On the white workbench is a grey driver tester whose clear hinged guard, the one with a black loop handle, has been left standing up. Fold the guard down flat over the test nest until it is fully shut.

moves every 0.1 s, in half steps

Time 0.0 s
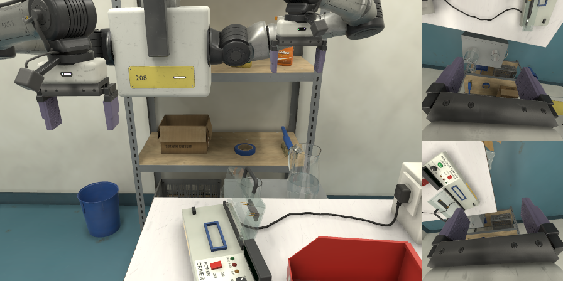C523 R442550385500600500400500505094e378516435 L549540446500600500400500505094e608514498

L500500500500500500493
L492508494500498500500
L479520482500494497479e491486474
L460536466501492496500e480472452
L445552451501490496478e469460432
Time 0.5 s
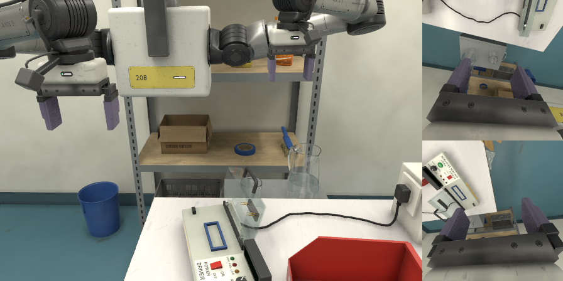C523 R442551385500600500400500505094e378516435 L543546441502600501400502500068e606511493

L437562444500490497500e462464421
L436566446500490497480e457476414
L437570447500490497500e456490413
L442574448500490497484
L445578451498490499500
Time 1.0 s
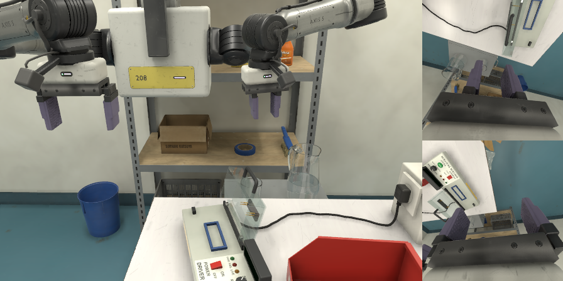C523 R442550385500600500400500505094e378516435 L527564427505600501401506491034e595505471

L449584455498490499500
L460582464498492496500
L475574474498492496500
L487560484500492497500
L495548493500492497500e496530481
